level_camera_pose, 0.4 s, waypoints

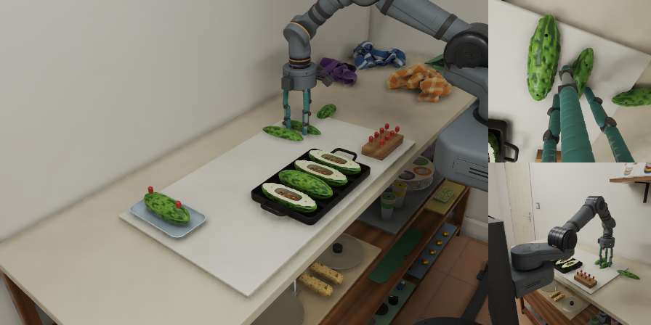R 138 643 1303, 1 100 1, -32 0 95, 56. Base. Camera 671, -3 51 86, 100 6 0
R535661576501600501468500595056 B500500500

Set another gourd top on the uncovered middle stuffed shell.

R535661576501600501468499595046
